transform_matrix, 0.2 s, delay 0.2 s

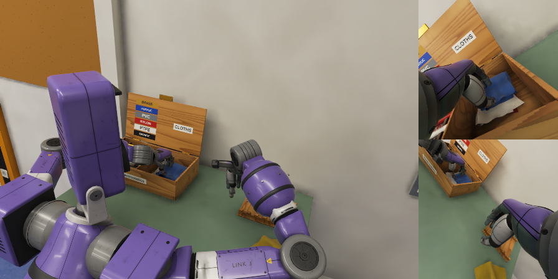R 492 -221 202, 0 0 -100, 91 41 -1, 30, tips 15 24 124, 21 69 126, 4 69 125, -13 70 122. L 663 128 76, 34 1 -94, -94 -1 -34, 32, tips 15 -23 124, 21 -71 125, 4 -71 125, -13 -71 122. Base. Camera -271 -442 787, 82 34 -46, 41 -91 6
right matrix: -0.413 0.911 -0.004 0.492 0.911 0.413 -0.004 -0.221 -0.002 -0.005 -1.000 0.202; gripper: 0.030; thumb: 0.015 0.024 0.124; index: 0.021 0.069 0.126; middle: 0.004 0.069 0.125; ring: -0.013 0.070 0.122
left matrix: 0.016 -0.942 0.336 0.663 -1.000 -0.015 0.006 0.128 -0.001 -0.336 -0.942 0.076; gripper: 0.032; thumb: 0.015 -0.023 0.124; index: 0.021 -0.071 0.125; middle: 0.004 -0.071 0.125; ring: -0.013 -0.071 0.122
base: 0.000 0.000 0.000

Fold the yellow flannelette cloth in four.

left matrix: 0.015 -0.978 0.207 0.637 -1.000 -0.015 0.002 0.129 0.001 -0.207 -0.978 0.117; gripper: 0.040; thumb: 0.015 -0.020 0.124; index: 0.021 -0.074 0.125; middle: 0.004 -0.073 0.125; ring: -0.013 -0.074 0.122
